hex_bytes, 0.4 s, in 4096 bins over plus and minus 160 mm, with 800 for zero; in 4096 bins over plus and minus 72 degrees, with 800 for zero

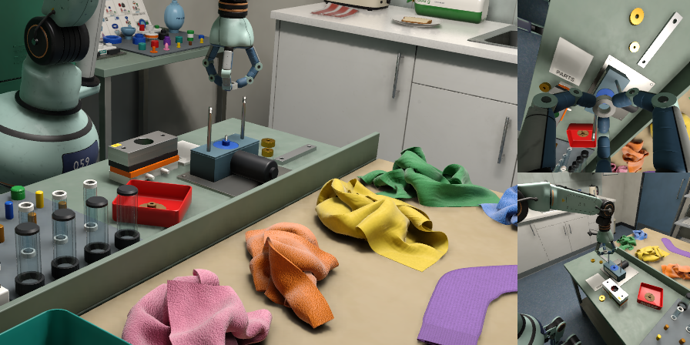R -35 405 1527, 1 100 -1, 81 -1 -58, 27, tips 0 -21 132, 19 11 132, -19 11 132. Base. Camera 570, 2 36 93, 100 -6 0

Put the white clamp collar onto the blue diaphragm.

619957A14800800800EA2800800800800800800800800800800800800
